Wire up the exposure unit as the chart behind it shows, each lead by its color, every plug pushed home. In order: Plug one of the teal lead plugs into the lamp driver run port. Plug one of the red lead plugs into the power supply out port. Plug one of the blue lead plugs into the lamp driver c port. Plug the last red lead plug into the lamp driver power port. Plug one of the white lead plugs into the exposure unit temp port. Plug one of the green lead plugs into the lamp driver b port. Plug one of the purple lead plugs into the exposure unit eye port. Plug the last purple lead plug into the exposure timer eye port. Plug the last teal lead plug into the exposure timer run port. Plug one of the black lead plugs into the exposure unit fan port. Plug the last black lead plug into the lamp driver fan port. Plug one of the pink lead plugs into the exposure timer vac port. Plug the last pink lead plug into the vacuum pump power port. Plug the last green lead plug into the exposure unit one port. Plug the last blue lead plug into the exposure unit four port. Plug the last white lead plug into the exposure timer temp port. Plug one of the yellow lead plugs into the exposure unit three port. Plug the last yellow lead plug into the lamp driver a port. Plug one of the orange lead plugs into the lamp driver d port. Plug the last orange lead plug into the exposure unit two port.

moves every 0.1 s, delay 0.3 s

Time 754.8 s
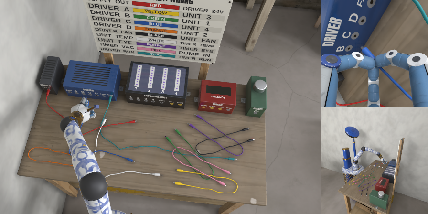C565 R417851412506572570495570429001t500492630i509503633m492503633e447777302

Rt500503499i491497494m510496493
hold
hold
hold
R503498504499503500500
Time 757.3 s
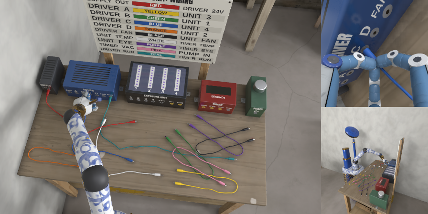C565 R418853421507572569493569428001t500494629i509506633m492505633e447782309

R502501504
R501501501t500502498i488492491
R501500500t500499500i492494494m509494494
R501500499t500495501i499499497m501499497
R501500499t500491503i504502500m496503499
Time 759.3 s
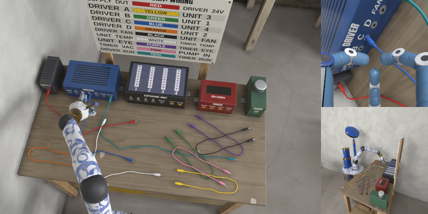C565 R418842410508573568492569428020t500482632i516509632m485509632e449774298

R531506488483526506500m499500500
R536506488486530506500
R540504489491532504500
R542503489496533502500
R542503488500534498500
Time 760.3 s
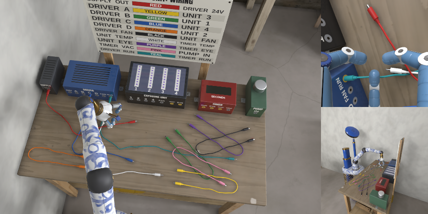C565 R455848396540590519419544462027t500478632i519511633m481511633e450781307

R504516498501506495500
hold
hold
hold
R506503502
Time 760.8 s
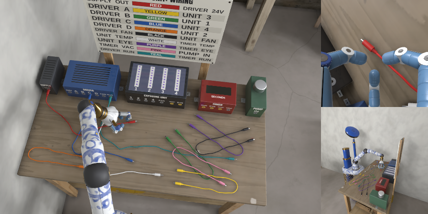C565 R463857393557582510419558487027t500478632i519511633m481511633e447785312

R513506503500499501500
R515509503
R512509502
R508510502
R504509501t500503500i498499500m502499500
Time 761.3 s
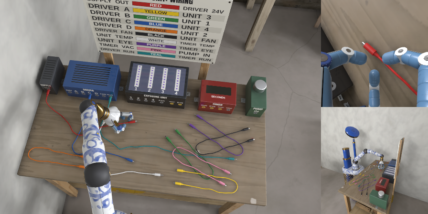C565 R467859394556582510419557486027t500478632i519511633m481511633e449785313

R502506500t500505500i496497500m504498500
R500503500t500505500m504498500
R500503500t500504500i496498500m504498500
Rt500504500i495498500m504498500
R501503500m505499500
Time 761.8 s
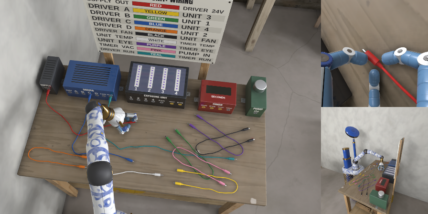C565 R470863395556582510419557486022t500482632i517509633m483509633e450786314

Rt500504500i495499500m505499500
Rt500504500i495499500m505499500
Rt500499500i495499500m504498500
R500503500t500499500i499500500m501500500
Rt500502498i497499497m503499497
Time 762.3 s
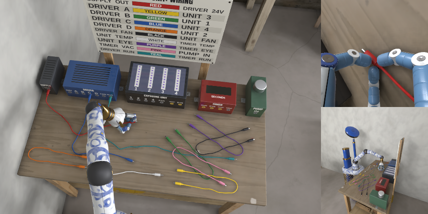C565 R470864395556582510419557486010t500487633i512506632m488506632e450786314

R501500500t500504498i495499496m505499496
R501497500
R500493500i495498497m505498497
R500490500t500502499i495498497m505498497
R500488500t500502499i494497496m506497496
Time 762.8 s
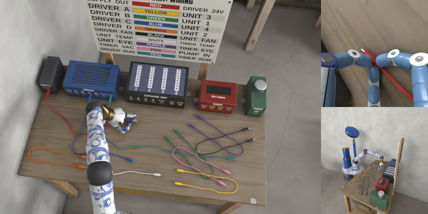C565 R470864395556582510419557486008t500488631i511505632m490505632e450786314

R500487500t500503499
R500485500i493497496
R500485500t500503499m507497496
R500490500
hold
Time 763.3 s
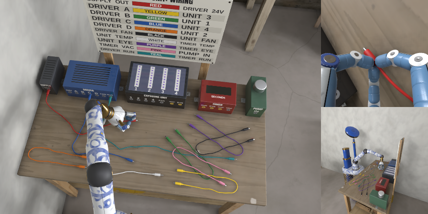C565 R470858395556582510419557486005t500490630i510505632m491505632e450785312

Rt500503499i492497495
hold
R499498500500499500500t500504498i491496494m509496494
R491489500499495502500t500505497i489494492m511494492
R480478501498490506500t500506497
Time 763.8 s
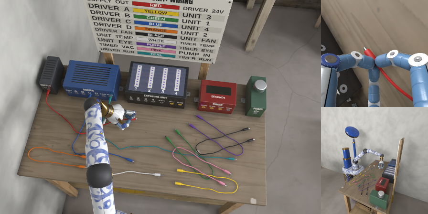C565 R470854395556582510419557486004t500491631i509505633m490505632e450784312

R470468501497483509500i489495492m511495492
R461464501496477511500m512495492
R450470501496474510500
R442480503496473508500i488495491
R438492503497473504500
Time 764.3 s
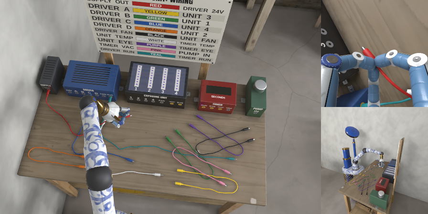C565 R459844396545588517419548467002t500493630i509504633m491504632e451779306

R437502502499473501500
R436507503503473498500
R438509506507472496500
R441515512512472495500
R446521518517473495500
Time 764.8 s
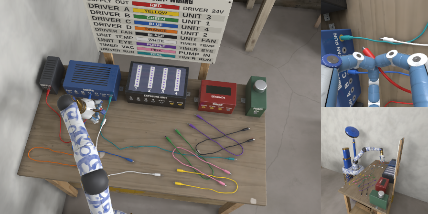C565 R426838398526592531443540428001t500493630i509504633m491504633e444780306

R456525524520476495500
R467525528521479497500
R480521529515485499500
R492515527508493500500
R499508518
